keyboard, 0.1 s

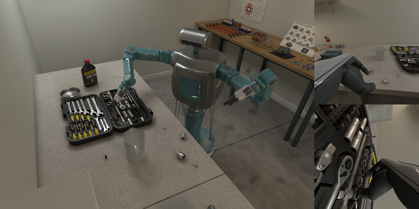R -311 901 1261, -67 75 3, -9 -4 -100, 20, tips 16 23 124, 16 71 125, 6 45 62. L 376 664 979, -47 79 40, 64 0 77, 17, tips 15 -24 124, 15 -70 126, 7 -43 74. Base. Camera 1807, 0 57 82, 100 -1 0

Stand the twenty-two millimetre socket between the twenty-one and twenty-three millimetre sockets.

R> r5 L> a2 f1 w1 e1 thumb 0 2 0 index 0 -3 0
